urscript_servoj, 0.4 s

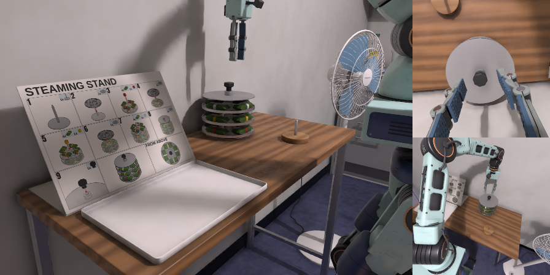R joints -16 38 -47 78 28 75 144, 575 -123 308, 1 0 -100, -7 100 0, 56. Torso joints 403. Base. Camera 11 917 379, 53 -79 -31, -83 -56 1
servoj([-0.2800, 0.6630, -0.8132, 1.3649, 0.4870, 1.3073, 2.5198])
rq_move(151)
set_torso([0.403])
set_base([0.000, 0.000, 0.0000])

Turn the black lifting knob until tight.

servoj([-0.3459, 0.5773, -0.8415, 1.4873, 0.4430, 1.2724, 2.5212])
